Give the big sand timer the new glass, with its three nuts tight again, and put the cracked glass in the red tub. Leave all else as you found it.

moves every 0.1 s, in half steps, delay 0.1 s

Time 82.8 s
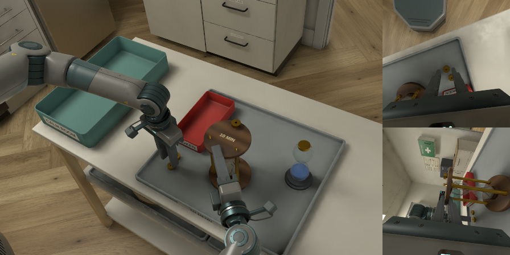C549 R498710410480500598500600500010e469714270 L461743428500600500434500575035e381656447

L500378496502638501500
L499376497501642503500
L505380498499644502500
L513388499499644502500e517434517
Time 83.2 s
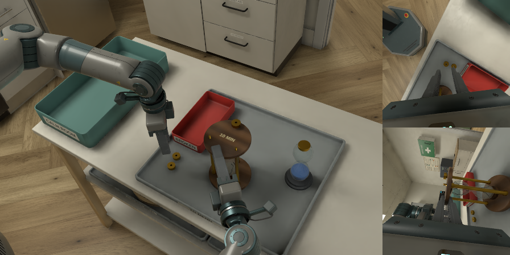C549 R498710410480500598500600500010e469714270 L461724428500600501500499600035e380645451

L525400497499644502500e529440513
L539412498499644502500
L557428496499644502500
L572442497500644500500
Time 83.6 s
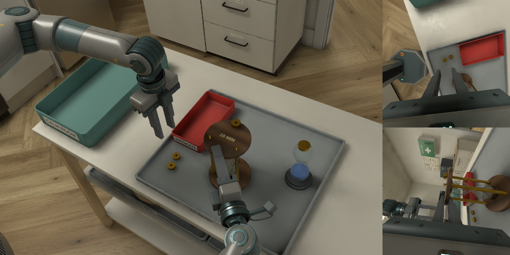C549 R498710410480500598500600500010e469714270 L464708428500600500572500570035e384635454

L589458498500644500500
L603474499500644500500
L617484497500644500500
L621492497502642501500
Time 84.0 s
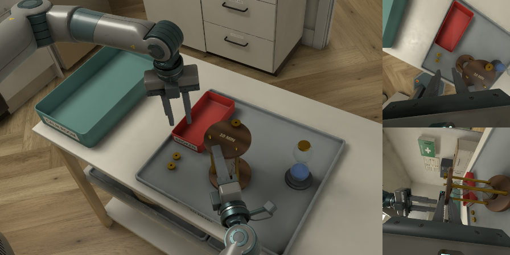C549 R498710410480500598500600500010e469714270 L477700428500600500600500498035e396631453

L623496498503640499500
L620498499501636498500
L611498500501626498500
L595498498501608498500
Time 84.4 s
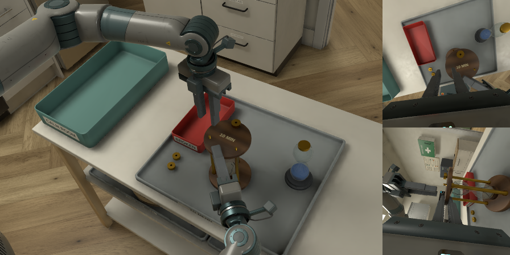C549 R498710410480500598500600500010e469714270 L497700428499600500570500429035e414630448

L576496497501586498500
L555496497501562498500
L533498498503540499500
L518498498
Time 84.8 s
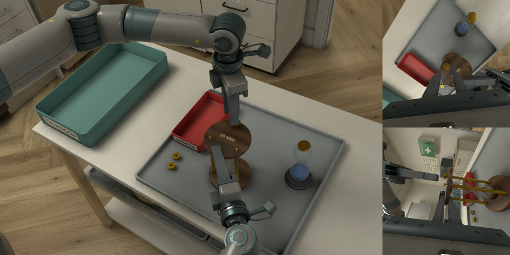C549 R498710410480500598500600500010e469714270 L510700428499600499525499403035e427628442

L507498498
hold
hold
hold
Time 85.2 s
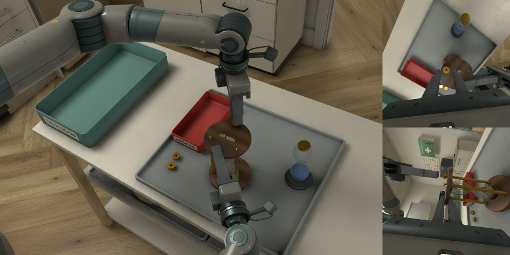C549 R498710410480500598500600500010e469714270 L513700428500600500516500401035e429628441

L499510497
L497522497
L497534497
L497540497
L499536497
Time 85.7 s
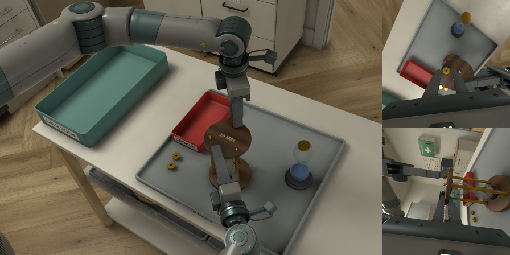C549 R498710410480500598500600500010e469714270 L513703428500600500516500401035e429630441

L499526497
L499514497
L499506497500500500481
hold
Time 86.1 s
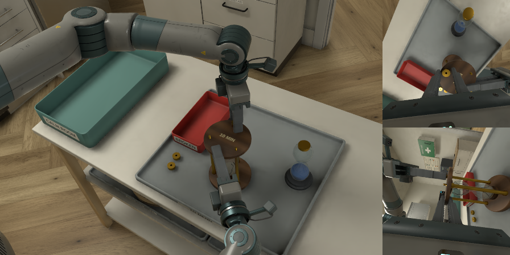C549 R498710410480500598500600500010e469714270 L513708428500600500516500401035e429632440

hold
hold
L499500497500492500500
L499500497500454500500
L499500497500408500500
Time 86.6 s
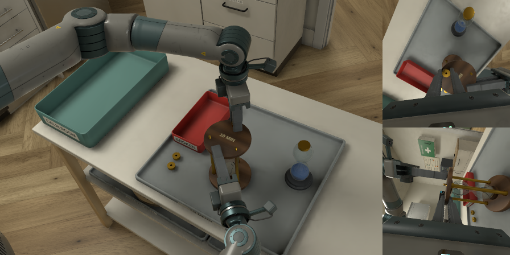C549 R498710410480500598500600500010e469714270 L513708428500600500518500402025e429632440

L499498497500370500500
L499498497500354500500
L499498497501350498500
L499498497501346498500
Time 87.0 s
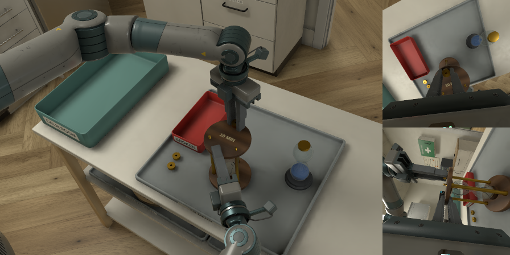C549 R498710410480500598500600500010e469714270 L512708428500600500575500434024e429634440

L499498497501346498500
L499498497500346500500
L499498497500346500500
L499498497500346500500
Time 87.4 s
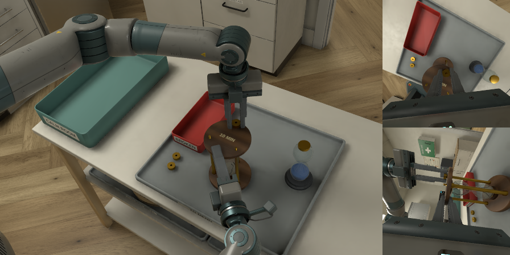C549 R498710410480500598500600500010e469714270 L513708428500600500599500512023e428636439

L499498497500346500500
L499498497500346500500
L499498497500346500500
L499498497500346500500
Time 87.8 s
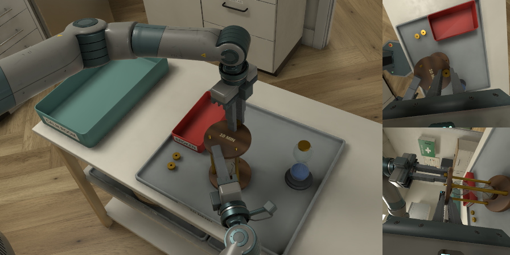C549 R498710410480500598500600500010e469714270 L513708428500600500557500583023e428639439

L499498497500346500500
L499498497500346500500
L499498497500346500500
L499498497500346500500
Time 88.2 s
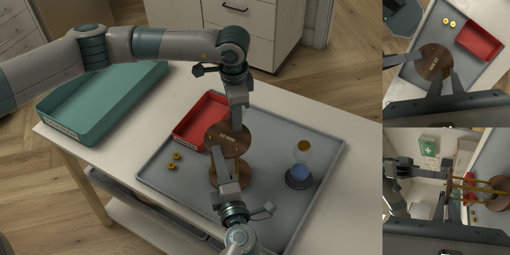C549 R498710410480500598500600500010e469714270 L513708428500600500476500597023e428641438

L499498497500346500500
L499498497500346500500
L499498497500346500500
L499498497500346500500
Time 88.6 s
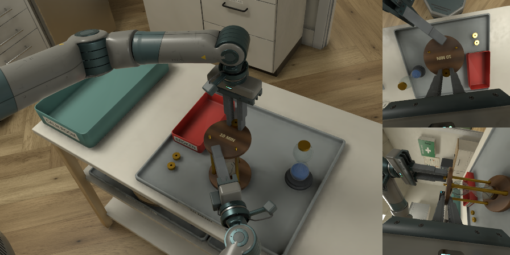C549 R498710410480500598500600500010e469714270 L513708428500600500411500546023e428645437

L499498497500346500500
L499498497500346500500
L499498497500346500500
L499498497500354500500
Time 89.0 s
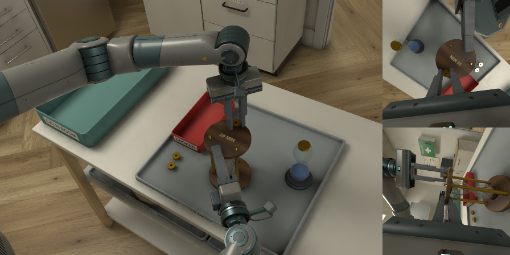C549 R498710410480500598500600500010e469714270 L513708428500600500407500464023e428649435

L499498497500394500500
L499498497500438500500
hold
hold
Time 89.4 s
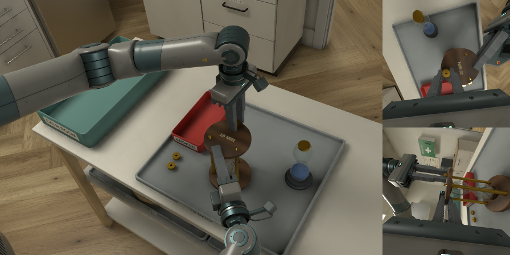C549 R498710410480500598500600500010e469714270 L513708428500600500440500420023e428652434

hold
hold
L499498497500500500512
hold
hold
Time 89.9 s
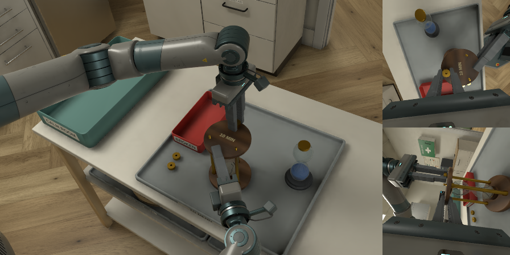C549 R498710410480500598500600500010e469714270 L513708428500600500442500419031e428652434

hold
L499496497500508500500
L499496497500548500500
L501496498500594500500
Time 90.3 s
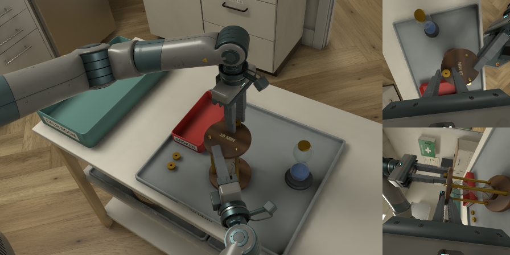C549 R498710410480500598500600500010e469714270 L512708428500600500440500420035e428652434

L501498498500630500500
L501498498500646500500
L499498497500652500500
L499496497500654500500
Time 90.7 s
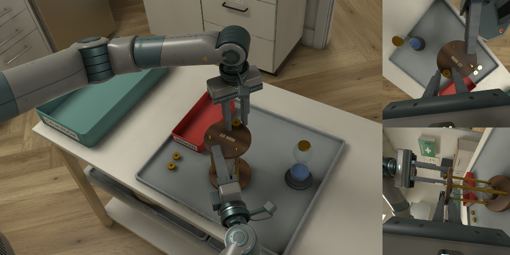C549 R498710410480500598500600500010e469714270 L513708428500600500403500476035e428649435

L499498497500656500500
L499498497500656500500
L499498497500656500500
L499498497500656500500
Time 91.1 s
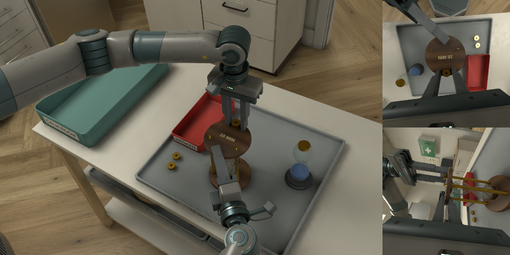C549 R498710410480500598500600500010e469714270 L513708428500600500418500557035e428644437

L499496497498656499500
L499498497500656500500
L499498497500656500500
L499498497500656500500
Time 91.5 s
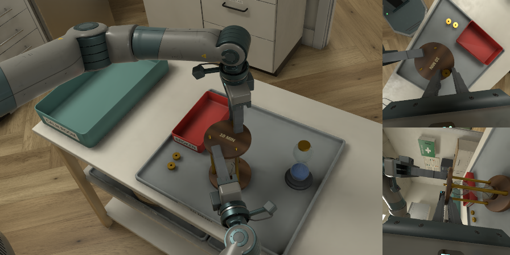C549 R498710410480500598500600500010e469714270 L513708428500600500490500599035e428641438

L499498497500656500500
L499496497500656500500
L499496497500656500500
L499498497500656500500
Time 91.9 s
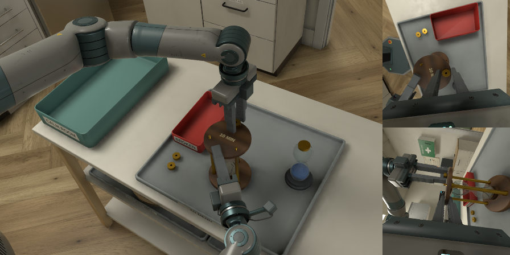C549 R498710410480500598500600500010e469714270 L513708428500600500569500573035e428638439

L499498497500656500500
L501498498500654500500
L499498497500654500500
L499498497500648500500
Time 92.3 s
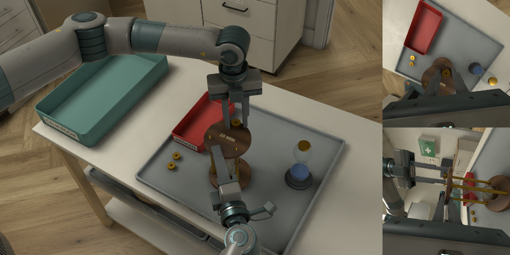C549 R498710410480500598500600500010e469714270 L513708428500600500600500496035e428635440

L499498497500608500500
L499496497500562500481
hold
hold
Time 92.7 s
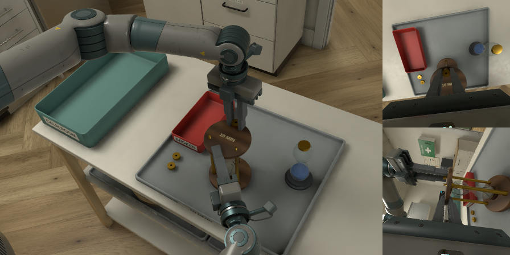C549 R498710410480500598500600500010e469714270 L513708428500600500582500443024e428633440

hold
L499498497500494500500
L499498497500454500500
L499498497500406500500
